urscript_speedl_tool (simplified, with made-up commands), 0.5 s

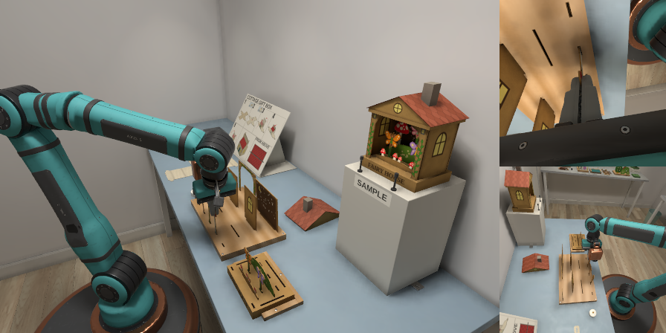R -122 500 742, -12 95 27, -91 1 -42, 1. Camera 587, -2 44 90, 100 3 0

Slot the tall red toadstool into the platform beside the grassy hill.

speedl(in_tool([0.136, -0.054, -0.105, 0.00, 0.00, 0.00]), a=5)
rq_move(255)
